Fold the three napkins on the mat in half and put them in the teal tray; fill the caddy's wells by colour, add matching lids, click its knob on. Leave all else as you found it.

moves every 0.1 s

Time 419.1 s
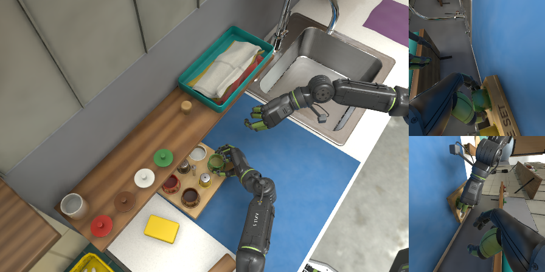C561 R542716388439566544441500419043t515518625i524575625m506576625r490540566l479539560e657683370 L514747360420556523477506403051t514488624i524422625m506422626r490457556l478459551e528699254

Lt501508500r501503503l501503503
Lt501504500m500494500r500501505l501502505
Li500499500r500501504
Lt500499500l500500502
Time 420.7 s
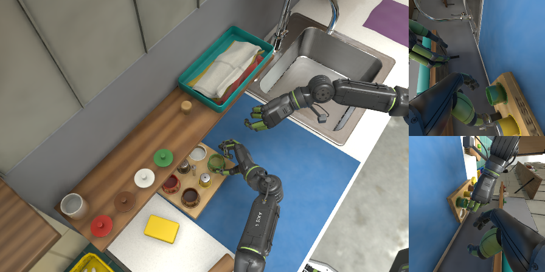C561 R542716388439566544441500419043t515518625i524575625m506576625r490540566l479539560e657683370 L516735358420556523477506403067t515494624i524413626m506412626r490459566l479461559e525691252

L501487492
L500476484
L496471477
L493470474
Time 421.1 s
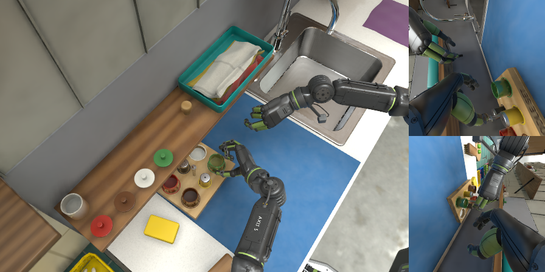C561 R542716388439566544441500419043t515518625i524575625m506576625r490540566l479539560e657683370 L516727352420556523477506403067t515494624i524413626m506412626r490459566l479461559e520686247

L490470473e486479479
L488471473
L485472473500499499500
L483472473500498499500
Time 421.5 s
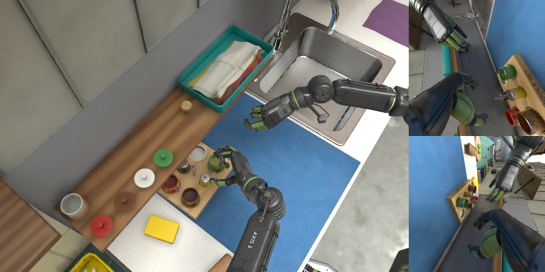C561 R542716388439566544441500419043t515518625i524575625m506576625r490540566l479539560e657684370 L510714341420556523477507403067t515494624i524413626m506412626r490459566l479461559e514678236

L480473471500497499500
L478473469500496498500
L476473468500495498500e493483471
L476475468500495498500
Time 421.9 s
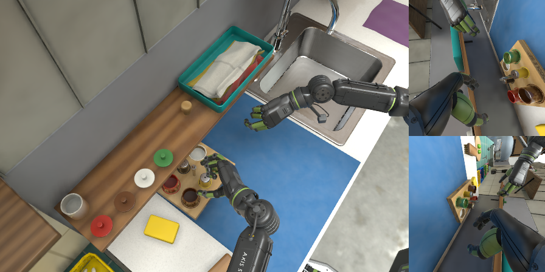C561 R542716387439566544441500419043t515518625i524575625m506576625r490540566l479539560e657683370 L501703328421558518483507402067t515494624i524413626m506412626r490459566l479461559e510671223

L477477469500496498500
L477479470
L476480472
L475481473
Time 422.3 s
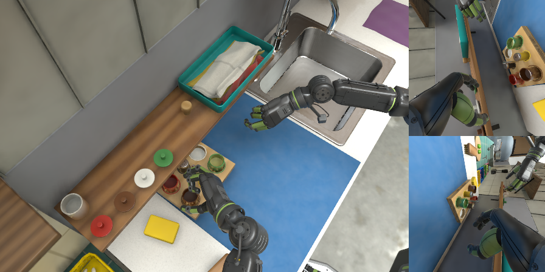C561 R542716388439566544441500419043t515518625i524575625m506576625r490540566l479539560e657683370 L491695317421559516486508401067t515494624i524413626m506412626r490459566l479461559e509668209

L474480475e501491475
L472481476
L472483478
L471485480
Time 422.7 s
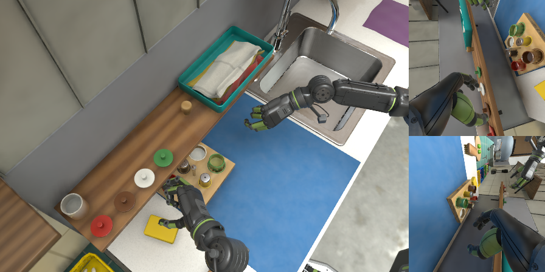C561 R542716387439566544441500419043t515518625i524575625m506576625r490540566l479539560e657683370 L479687306421559516486507401067t515494624i524413626m506412626r490459566l479461559e509665198

L473488484
L474492487
L475495490
L475497493
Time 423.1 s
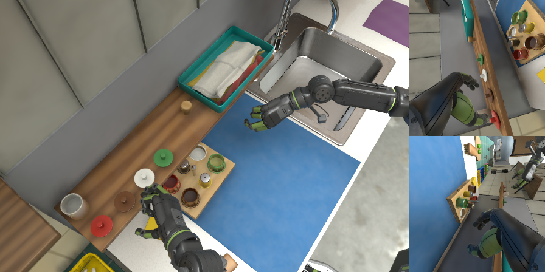C561 R542716387439566544441500419043t515518625i524575625m506576625r490540566l479539560e657683370 L465682299421559516486508401067t515494624i524413626m506412626r490459566l479461559e510665194

L474498497
L473498500
L474498502e499497513
L476498503
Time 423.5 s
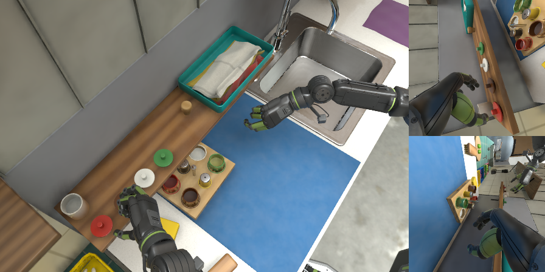C561 R542716387439566544441500419043t515518625i524575625m506576625r490540566l479539560e657683370 L453682299421559515486507401067t515494624i524413626m506412626r490459566l479461559e509665197

L477498504
L477501504
L477502505500500500500
L478502505
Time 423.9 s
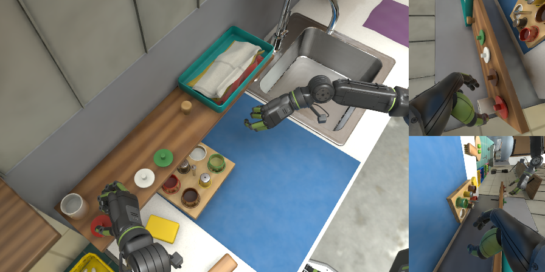C561 R542716387439566544441500419043t515518625i524575625m506576625r490540566l479539560e657683370 L442683302421559515486507401067t515494624i524413626m506412626r490459566l479461559e509665204

L484502504
L490501502
L496499501
hold
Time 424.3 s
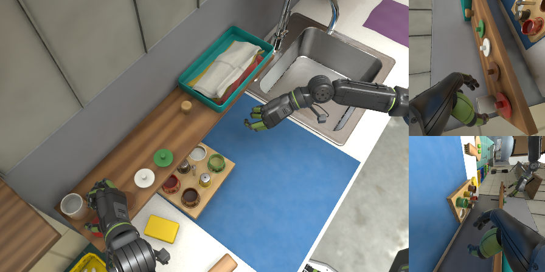C561 R542716387439566544441500419043t515518625i524575625m506576625r490540566l479539560e657683370 L437684303421559515486507401067t515494624i524413626m506412626r490459566l479461559e509667208

hold
L501499498
hold
L498500499
L495501500
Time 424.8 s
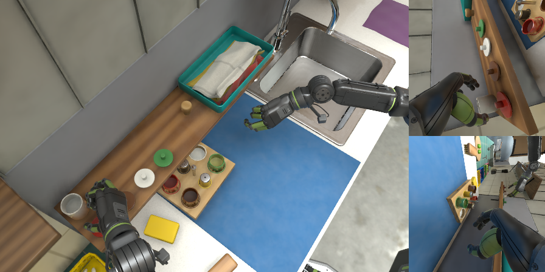C561 R542716387439566544441500419043t515518625i524575625m506576625r490540566l479539560e657683370 L436684303421559515486507401067t515494624i524413626m506412626r490459566l479461559e509667209

L493501501
L492502501
L490502501
L489502501t500498500
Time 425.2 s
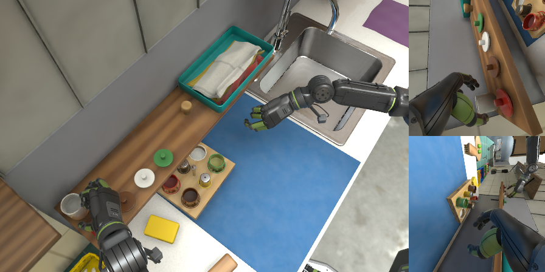C561 R542716387439566544441500419043t515518625i524575625m506576625r490540566l479539560e657683370 L432685304421559515487507401067t515494624i524413626m506412626r490459566l479461559e509668213

L489502501t500499500m500501500
L489502501
L490501501
L491502501t500499500
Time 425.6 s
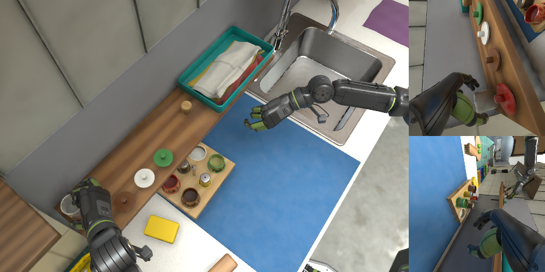C561 R542716387439566544441500419043t515518625i524575625m506576625r490540566l479539560e657683370 L426687305421559515487507401066t515493624i524413626m506413626r490459566l479461559e510670219

L493502500t500500501i500501500
L495501500t500500501
Lt500501500
L501499498t500500499
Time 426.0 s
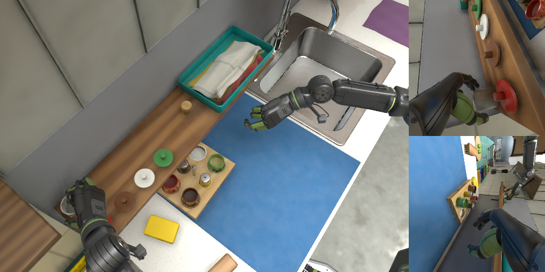C561 R542716387439566544441500419043t515518625i524575625m506576625r490540566l479539560e657683370 L423688306421559515487507401065t515493625i524413626m506413626r490459566l479461559e511670224

hold
hold
hold
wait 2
L503499498
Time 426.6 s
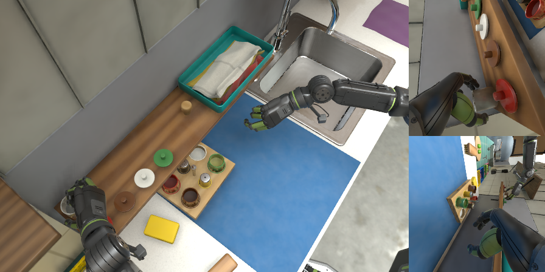C561 R542716387439566544441500419043t515518625i524575625m506576625r490540566l479539560e657683370 L423688306421559515487507401065t515493624i524413626m506413626r490459566l479461559e510670224

hold
hold
hold
Lt500496501m500501500
Lt500491500i500503500m500504499r500500499l500500499
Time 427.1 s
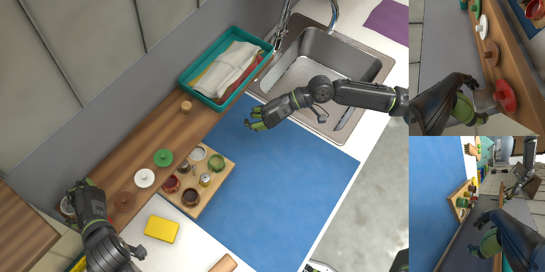C561 R542716387439566544441500419043t515518625i524575625m506576625r490540566l479539560e657683370 L424688306421559515487507401063t515491624i524413626m506414626r490459566l479461559e510670223

Lt500497500i500501500m500501499r500501500l500499500
Lt500492500i500504500m500504500r500500499l500500499
Lt500496500i500504500m501505500r500500501l500500501
Li500504500
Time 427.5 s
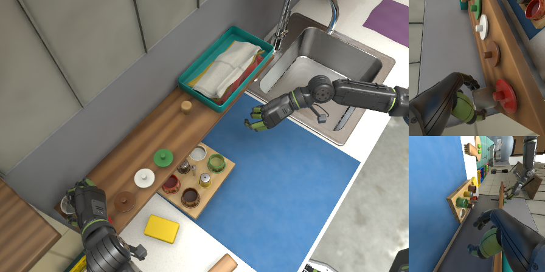C561 R542716387439566544441500419043t515518625i524575625m506576625r490540566l479539560e657683370 L424688306421559515487507401051t515484624i523418626m506419625r490460566l479461559e510670223

Lt500502500i500505500m500505500
Lt500503500i500505500m499500500
Li500505500m500499500
Li500505500
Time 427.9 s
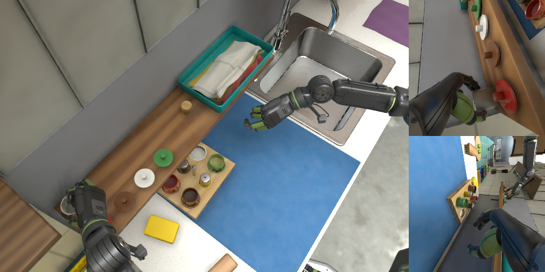C561 R542716387439566544441500419043t515518625i524575625m506576625r490540566l479539560e657683370 L424688306421559515487507401051t515487624i524423626m506419625r490460566l479461560e510670223

Lt500496500i500502500m500502500
Lt501489499i500504499m500506499r500500498l500500498
Lt501482497i499507498m500509498r500500497l501500497
Lt501483497i499509498r500500497
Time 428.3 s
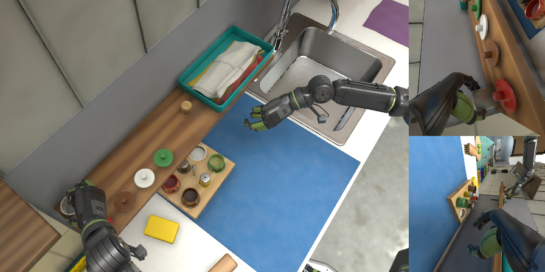C561 R542716387439566544441500419043t515518625i524575625m506576625r490540566l479539560e657683370 L424688306421559515487507401046t515484624i524424625m506422625r490460564l479461558e510670223

L502499499t501482497i499510498m500508498r500500497l501499497
Lr500500497
Lr500500497l500500498
Li499510499r500500497l500500498
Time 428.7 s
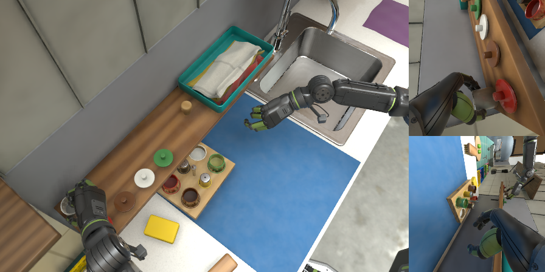C561 R542716387439566544441500419043t515518625i524575625m506576625r490540566l479539560e657683370 L424688306421559515487507401046t515484624i524424625m507423625r490460560l479460555e510670223

hold
Lr500499497l500499498
hold
L502498498
L502495498r499499499l500499498
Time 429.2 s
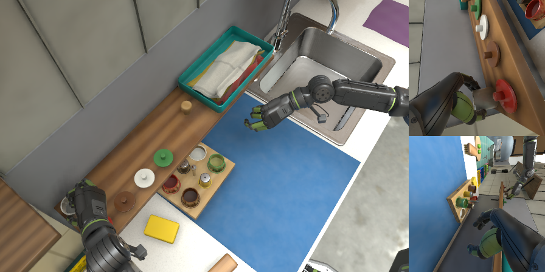C561 R542716387439566544441500419043t515518625i524575625m506576625r490540566l479539560e657683370 L424688306421559515487507401046t515484624i524424625m507423625r490459557l479459552e510670223

L502492498
L503489498
L505488497m499508499r500499499
L506487496
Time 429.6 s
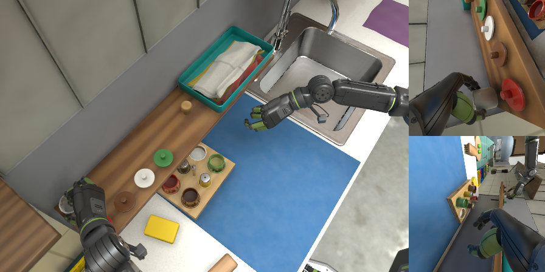C561 R542716387439566544441500419043t515518625i524575625m506576625r490540566l479539560e657683370 L424683306421559515487507401046t515484624i524424625m506423625r490458556l478458551e510669223

L507487496
L508487496
L510488496e500491493
L512490495
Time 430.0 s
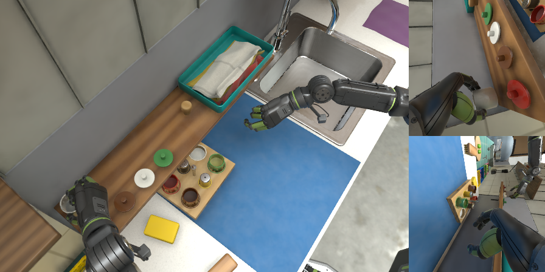C561 R542716387439566544441500419043t515518625i524575625m506576625r490540566l479539560e657683370 L427679305421559515487507401046t515484624i524424625m506423625r490457556l478458551e510665219

L515492494
L519496493
L524498493
L530499492
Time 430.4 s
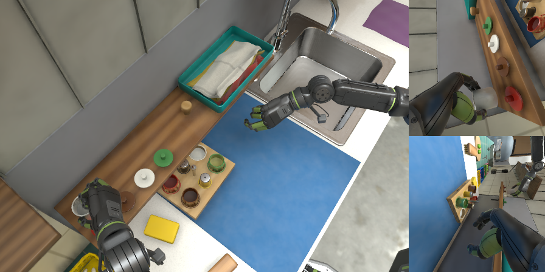C561 R542716387439566544441500419043t515518625i524575625m506576625r490540566l479539560e657683370 L435677302421559515487507401046t515484624i524424625m506423625r490457556l478458551e509663210

L534499493
L534498494
L533499496
L532500497500501499500
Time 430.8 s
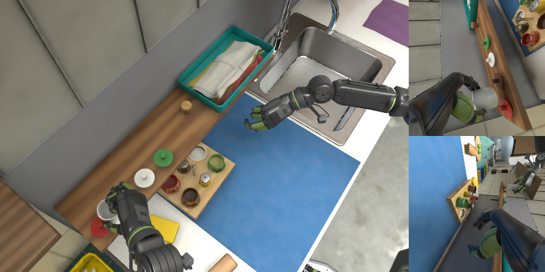C561 R542716387439566544441500419043t515518625i524575625m506576625r490540566l479539560e657683370 L451677300421559516486508401046t515484624i524424625m506423625r490457556l478458551e510662200

L532503499500502499500e502496489
L532504500500503500500e502496490
L532504501500504500500e501500492
L532505503499505500500e500503496
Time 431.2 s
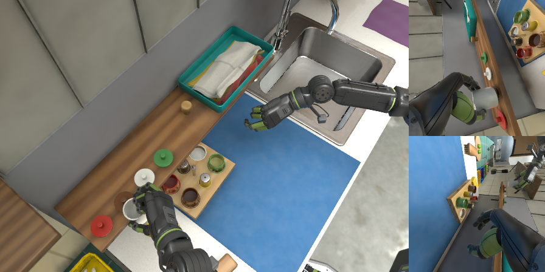C561 R542716387439566544441500419043t515518625i524575625m506576625r490540566l479539560e657683370 L463679301422559519482508402046t515484624i524424625m506423625r490457556l478458551e510661194

L530506506499505500500e499504501
L528508509500505499500e499502504
L526508513500505500500
L525509515500505500500
